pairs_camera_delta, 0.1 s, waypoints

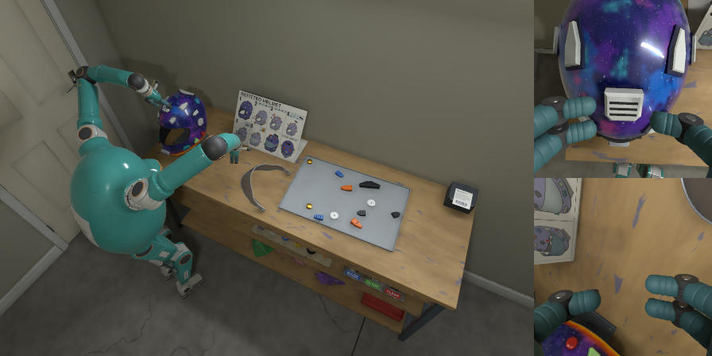R -170 -135 1741, -9 15 98, -5 99 -16, 36, tips 0 -27 130, 12 26 131, -12 26 131. L -530 -370 1687, 24 27 93, 88 35 -33, 44, tips 0 31 130, 12 -30 131, -12 -30 131. Base. Camera 2211, -5 -62 -79

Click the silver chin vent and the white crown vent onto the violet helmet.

R: position x=+0 y=+1 z=+1 rotation rx=+0.1 ry=+0.1 rz=+0.0 grip=+1 thumb thumb_x=+0 thumb_y=-1 thumb_z=-1 index index_x=+0 index_y=+0 index_z=+0 middle middle_x=+0 middle_y=+0 middle_z=+0 | L: position x=+0 y=+0 z=+2 rotation rx=-0.3 ry=-0.1 rz=+0.1 grip=-1 thumb thumb_x=+0 thumb_y=+0 thumb_z=-1 index index_x=+0 index_y=+0 index_z=+0 middle middle_x=+0 middle_y=+0 middle_z=+0 | base forward=+0 left=+0 turn_left=+0.0
